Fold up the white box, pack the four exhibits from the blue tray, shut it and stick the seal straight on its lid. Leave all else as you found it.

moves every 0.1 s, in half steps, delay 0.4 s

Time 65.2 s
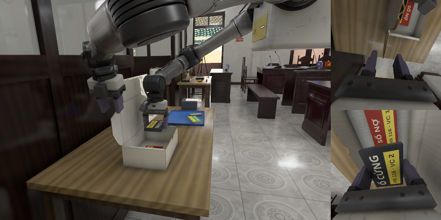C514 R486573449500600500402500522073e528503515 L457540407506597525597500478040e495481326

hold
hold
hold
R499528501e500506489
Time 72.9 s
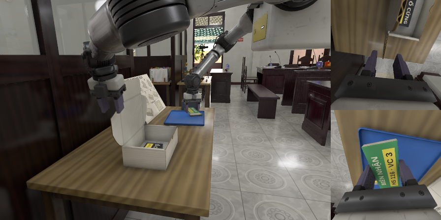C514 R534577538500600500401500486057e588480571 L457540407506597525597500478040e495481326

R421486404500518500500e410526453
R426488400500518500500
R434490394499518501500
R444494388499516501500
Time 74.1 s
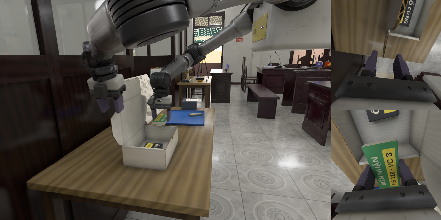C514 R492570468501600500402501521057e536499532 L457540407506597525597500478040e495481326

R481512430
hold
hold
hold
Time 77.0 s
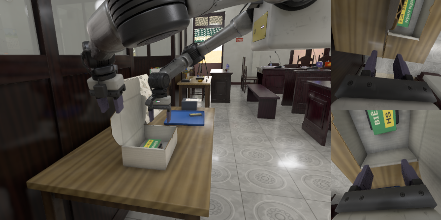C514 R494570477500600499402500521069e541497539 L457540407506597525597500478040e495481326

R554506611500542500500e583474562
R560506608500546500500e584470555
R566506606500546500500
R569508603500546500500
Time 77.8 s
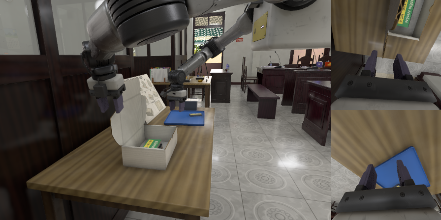C514 R518572527500600500424500565050e577486566 L457540407506597525597500478040e495481326

R569508603500546500500
R569506603500544500500
R569506603500544500500
R563506597500542500500
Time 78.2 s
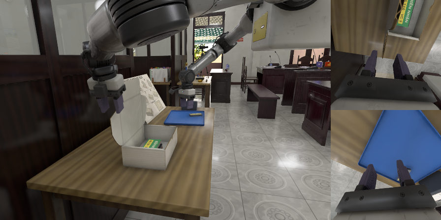C514 R533574550500600500451500587050e595479572 L457540407506597525597500478040e495481326

R539504559500526500500
R513502520
hold
R500500497501500499500
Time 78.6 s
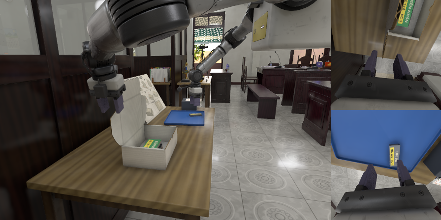C514 R548575572500600500482500598050e607472573 L457540407506597525597500478040e495481326

hold
R499500499500500500500
R496506498
R490528498
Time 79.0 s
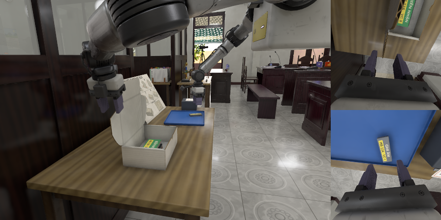C514 R550575574500600500486500599050e608472573 L457540407506597525597500478040e495481326

R486552497e463528496
R486564497e461538493
R489562500e466540490
R497558500
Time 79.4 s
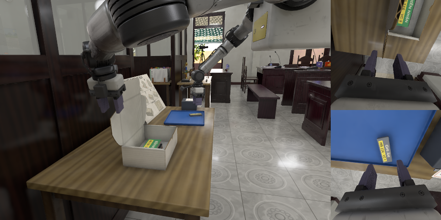C514 R549578574500600500486500599050e606473573 L457540407506597525597500478040e495481326

R499548499
R499528499
R500510500
hold
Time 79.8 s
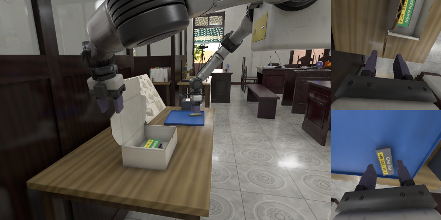C514 R547591574500600500486500599050e598482571 L457540407506597525597500478040e495481326

R501498501500500500478
hold
hold
hold
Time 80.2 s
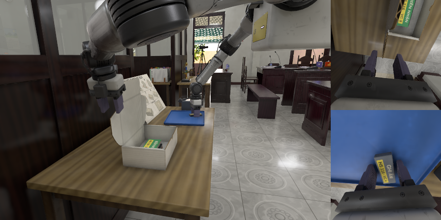C514 R547595574500600500486500599050e597484570 L457540407506597525597500478040e495481326

hold
hold
hold
hold
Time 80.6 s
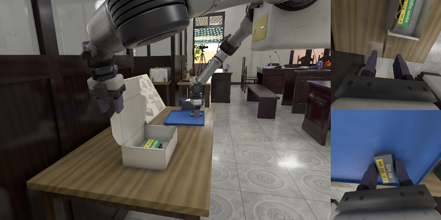C514 R547595574500600500486500599036e597484570 L457540407506597525597500478040e495481326

R500500500500500500495
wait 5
R492452488
R483406473
R464406449500490500500
R449434422499478501500
R437462400499466501500
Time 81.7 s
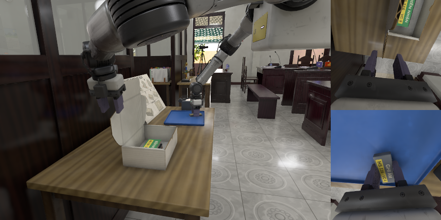C514 R546591572500600500486500599032e598482571 L457540407506597525597500478040e495481326

R434480397500460500500
R434486397500456500500e433526486
R434488397500456500500
R433488396500456500500
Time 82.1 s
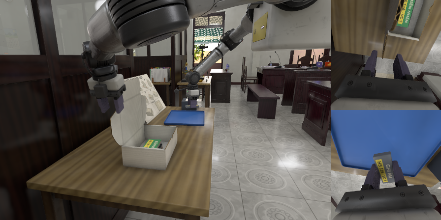C514 R536576557500600500471500596032e598478572 L457540407506597525597500478040e495481326

R434488394500456500500
R433488396500456500500
R434488397500456500500e411522460
R437490395500456500500e411518455
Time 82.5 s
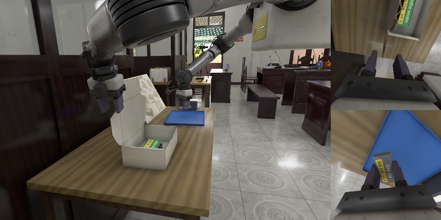C514 R522573535500600500442500581032e583484568 L457540407506597525597500478040e495481326

R443492392500456500500e413520448
R450494388500458500500e417522441
R456496385499458501500e420520435
R460498384499462501500e423518429
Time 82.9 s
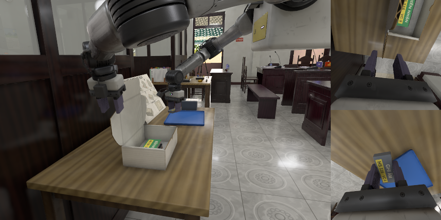C514 R507571512500600500418500557032e563490560 L457540407506597525597500478040e495481326

R464500383500470500500
R467500383500484500500
R467502380
R467506383
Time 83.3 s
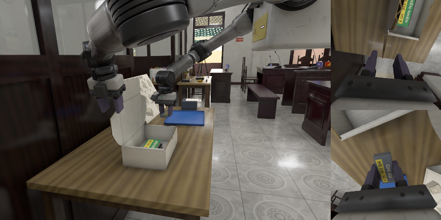C514 R497570487500600500404500529032e546494546 L457540407506597525597500478040e495481326

R466510381e448518398
R467516383
R468518393
R481514433
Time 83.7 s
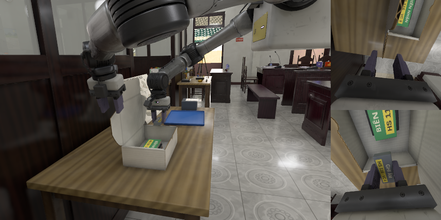C514 R490571461500600500402500522032e532500526 L457540407506597525597500478040e495481326

R494504479
hold
hold
hold
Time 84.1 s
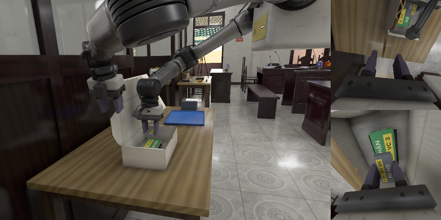C514 R483574440500600500402500522032e525503508 L457540407506597525597500478040e495481326

hold
R500536506
R500570508501500499500
R501564504
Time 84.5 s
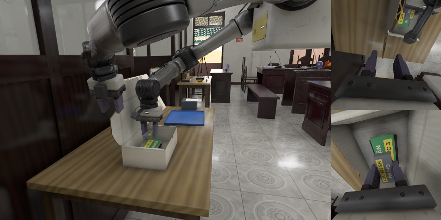C514 R483574439500600500402500522032e525503506 L457540407506597525597500478040e495481326

R500536500501500501512
R499516501
hold
R501506501
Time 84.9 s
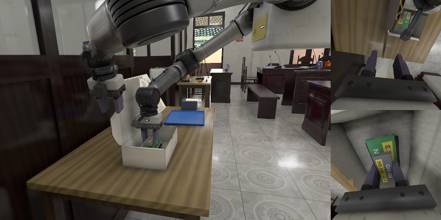C514 R483584440501600500402501522032e527508502 L457540407506597525597500478040e495481326

hold
hold
hold
hold
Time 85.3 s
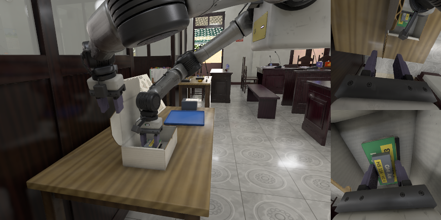C514 R483586441500600501402500522044e527509501 L457540407506597525597500478040e495481326

R503450506e488472525 L499500501
R505402517e483448552 L497500503
R508398553500500500500
R518424584499500499495
R529450604490500501500
R529466613479500504500
R529472616469500505500 L500500500
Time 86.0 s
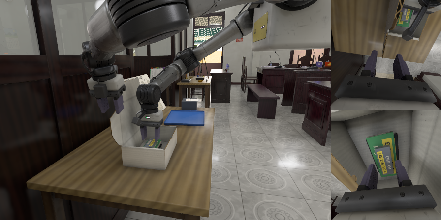C514 R484573443500600500402499522044e525501512 L457540407506597525597500478040e495481326

R527472614462500509500e600476625
R525472611459500509495
R518470610456500508500
R485464599456500508500
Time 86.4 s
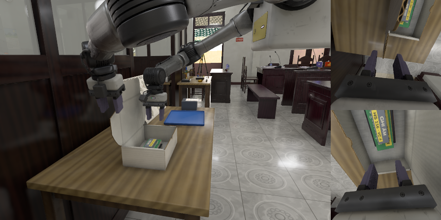C514 R489563466498599489402500522039e539496538 L457540407506597525597500478040e495481326

R449458580459500509500
R418462535464500509500
R410476494471500508500 L499508501500500500495
R438510465484500504500 L502552511
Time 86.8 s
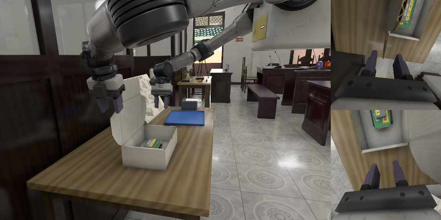C514 R494556490491591459402500522034e561491558 L457540407506597525597500478040e495481326

R473536459494500500495 L506590521e497540532
R497532473 L508570520500500500495
L501522507
R499502499501500501500 L497500500500500500495
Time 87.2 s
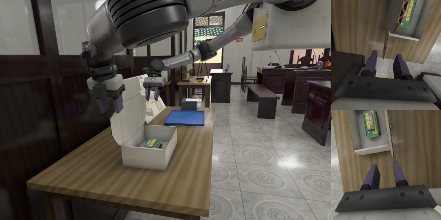C514 R477550496486577438402500522034e556494553 L457541408506597526598500478040e495483328

R500500500501500501495 L499500499500500500500
R503500500500500500500 L501500501500500500495
R501500499500500500495
L500498500500500500495
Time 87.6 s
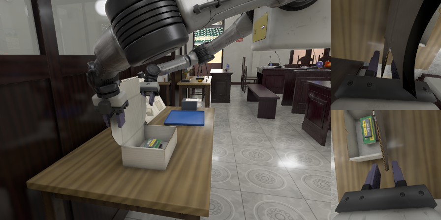C514 R475555491486577437402500522029e554497551 L458553411506597525597500478026e495487331

R500500500500500500495 L499500499
L499500499500500500495
R500500500500500500496 L500500500
L500500500500500500497
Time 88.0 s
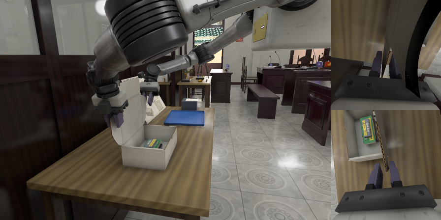C514 R475555491486577438402500522019e554497551 L458553411506597525597500478016e495487331

R500500500500500500497 L500500500
L500500500500500500497
R500500500500500500497
hold
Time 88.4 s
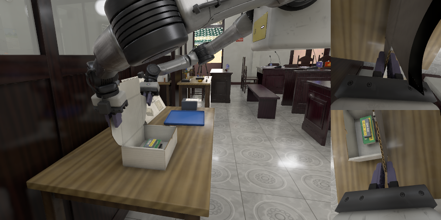C514 R475555491486577438402500522010e554497551 L457553411506597525597500478006e495487331

hold
hold
R510500496500518500500e515490516 L507500499500480500505
R521502494500540500505 L514500500500460500500
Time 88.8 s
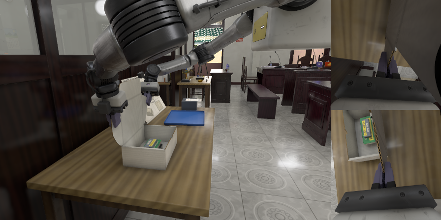C514 R475555491486577438402500522002e554497551 L457553411506597525597500478002e495487331

R529502490500552500500 L520500501500448500500
R530502485500554500500e537498522 L521500502500444500500
R529502478500556500500e544526509 L520500503499442499500
R526502475499558499500e548556493 L520500506499442499500
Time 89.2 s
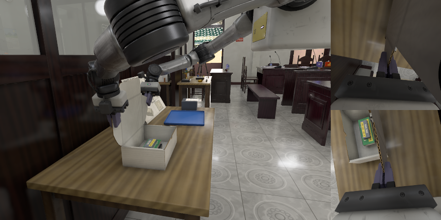C514 R476555491480577439405500532002e555496552 L458553411503597526599500488002e495487330

R524502472499560499500e542566480 L521500508499440499500
R519502468500562500500 L519500512499436499500
R515502467500562500500 L516500515499436499500
R511502465500564500500 L515500516499436499500
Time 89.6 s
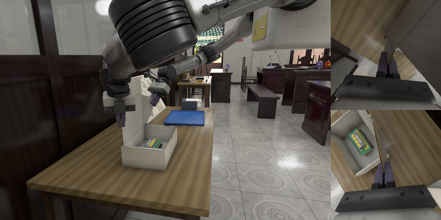C514 R484555487454577456430500572002e567500556 L463553411491596525594500535002e498489326

R507502463500564500500 L514502517499436499500
R503502462500564500500 L512500519500436500500e496522531
R503504462500562503500 L513502520501438501500e496522531
R503508462500560508500 L515504519504440507500e500526530
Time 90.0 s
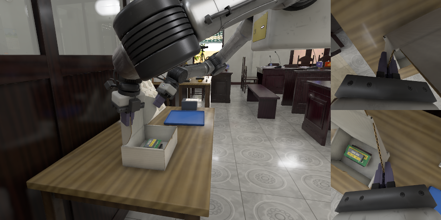C514 R488555480438577482471500596002e572516547 L467553414480596517567500575002e499493329

R510516469502546520500 L521510513506454519500
R521526478505528534500e533536459 L530518505510472531500
R530538488508512547500e554528482 L538528500513486546500
R533548491512504557500e564526487 L544536494514496556500
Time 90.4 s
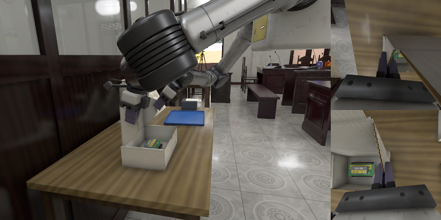C514 R488555472434574513519500598002e570531529 L470553418471596507525500597002e498499335

R530552494514500558500e558524486 L541542491512502560500
R526554495515498557500e545520480 L536544491511504558514
R517540498511498541500 L523534495509502541500
R507518499506498519500 L510514499504502519500
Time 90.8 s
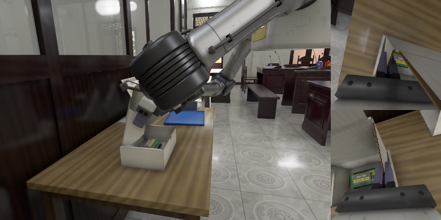C514 R494562469416547526531504595002e580537523 L477558418441580510512496599002e505508332

hold
hold
hold
L500502500
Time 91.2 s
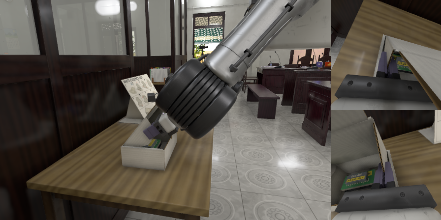C514 R498570468405517527528506596002e587540520 L483565416419557516515494599008e513516331

hold
hold
L507496499
L541470491
L579444479e514498474
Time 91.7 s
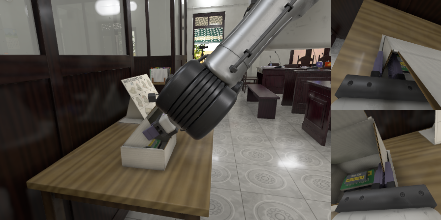C514 R497570468405517526528505596002e587540520 L482565416419557516516494599016e513516331

L582436450e519486453
L560442430497502500500e519472433
R499502499500502500500 L512462428482514501500e507450431
L471478440466528502534e491430437
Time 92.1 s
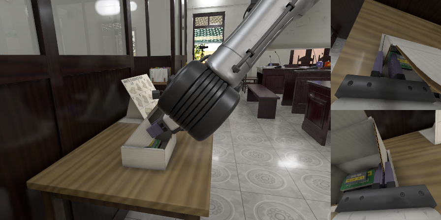C514 R497570468405518526527506596002e587540520 L491559414420557516516494599016e515516328

L449478457459538503500e480422453
L447470473458540501500e474424467
L455456490456540500500
L463448504455540501500
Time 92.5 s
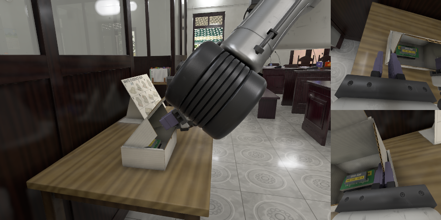C514 R498570468405517527528505596002e587540520 L495550400421559517527507596016e516506314

L473442517456542503500
L481444529456540503500
R500500500 L491452544455540501500e446454548
L500462555455540501500e440456564
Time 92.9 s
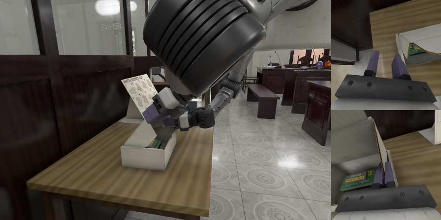C514 R497570468405517527528505596002e587541520 L486541398426565520553537576042e510491310

L511476561458540501500e444466577
L516488564458542501500e449474586
L520496566455540501500e450476596
L520500569458538501500e456478599
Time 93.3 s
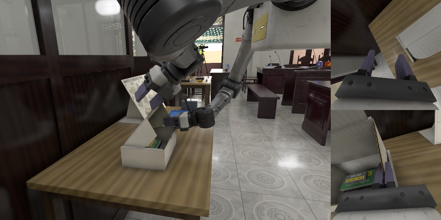C514 R497570468405517527528505596002e587540520 L483530406432570520571558541050e499480319

L516504578467530500500e465486606
L510506584479520501500e474494604
L505504558490510501500e486500567
hold
